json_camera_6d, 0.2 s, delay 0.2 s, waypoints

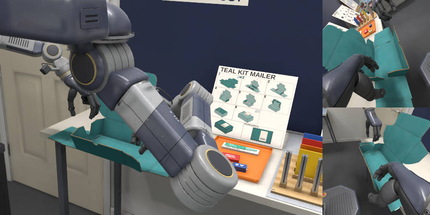R -63 109 985, -48 86 16, -34 -35 87, 43, tips 15 19 124, 24 76 125, 6 77 125, -10 41 66, -21 40 59. L -279 22 1206, -4 95 30, -98 -10 17, 54, tips 15 -12 124, 24 -82 125, 6 -81 125, -10 -40 66, -21 -39 60. Base. Camera 1344, 5 -94 -33
{"right": {"position": [-0.063, 0.109, 0.985], "rotation": [-0.808, -0.369, -0.458, -0.337, -0.348, 0.875], "gripper": 0.043, "thumb": [0.015, 0.019, 0.124], "index": [0.024, 0.076, 0.125], "middle": [0.006, 0.077, 0.125], "ring": [-0.010, 0.041, 0.066], "little": [-0.021, 0.040, 0.059]}, "left": {"position": [-0.279, 0.022, 1.206], "rotation": [-0.190, 0.290, -0.938, -0.981, -0.100, 0.168], "gripper": 0.054, "thumb": [0.015, -0.012, 0.124], "index": [0.024, -0.082, 0.125], "middle": [0.006, -0.081, 0.125], "ring": [-0.010, -0.040, 0.066], "little": [-0.021, -0.039, 0.060]}, "base": [0.000, 0.000, 0.000]}

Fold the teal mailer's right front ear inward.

{"right": {"position": [-0.067, 0.139, 0.968], "rotation": [-0.740, -0.575, -0.349, -0.154, -0.360, 0.920], "gripper": 0.039, "thumb": [0.015, 0.020, 0.124], "index": [0.024, 0.074, 0.125], "middle": [0.006, 0.075, 0.125], "ring": [-0.010, 0.041, 0.065], "little": [-0.021, 0.040, 0.059]}, "left": {"position": [-0.215, 0.053, 1.193], "rotation": [-0.310, 0.320, -0.895, -0.949, -0.162, 0.271], "gripper": 0.059, "thumb": [0.015, -0.009, 0.124], "index": [0.024, -0.084, 0.125], "middle": [0.006, -0.084, 0.125], "ring": [-0.010, -0.040, 0.066], "little": [-0.021, -0.039, 0.060]}, "base": [0.000, 0.000, 0.000]}
